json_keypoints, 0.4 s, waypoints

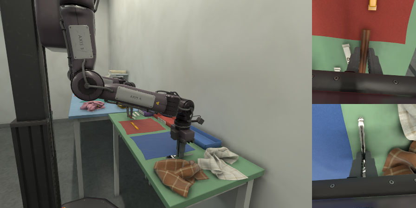R 439 -280 15, 0 0 -100, 0 -100 0, 5. L 387 299 34, 0 0 -100, -100 4 0, 14. Base. Camera 64 -795 365, 43 88 -21, 90 -43 3
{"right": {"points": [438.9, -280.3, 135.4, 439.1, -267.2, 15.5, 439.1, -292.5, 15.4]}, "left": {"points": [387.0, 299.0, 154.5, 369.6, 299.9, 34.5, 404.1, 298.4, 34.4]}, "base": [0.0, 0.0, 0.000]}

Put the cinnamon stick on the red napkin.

{"right": {"points": [438.9, -280.4, 135.4, 439.1, -267.6, 15.5, 439.1, -292.3, 15.4]}, "left": {"points": [388.1, 223.6, 155.8, 372.5, 223.7, 35.8, 404.5, 223.2, 35.9]}, "base": [-0.1, -0.1, 0.000]}
